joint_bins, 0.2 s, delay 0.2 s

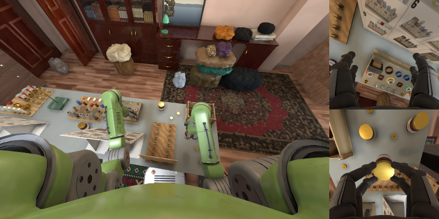R joints -9 -48 70 89 58 -146 -107, 347 -157 201, -1 0 -100, -99 10 1, 31, tips 19 -24 146, 18 23 146, -18 22 145, -18 -23 146. L joints 13 -9 38 85 120 148 36, 451 283 167, 0 0 -100, -32 95 0, 126, tips 18 74 147, 18 -74 147, -18 -74 147, -18 74 147. Torso joints 840. Base. Camera 100 1 876, 52 1 -85, 2 -100 0

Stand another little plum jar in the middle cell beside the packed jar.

131 167 121 95 126 131 123 33 128 128 128 128 128 128 128 128 128 128 128 128 128 128 128 128 128 128 128 255 128 128 128 128 128 128 128 128 128 128 128 128 128 128 128 128
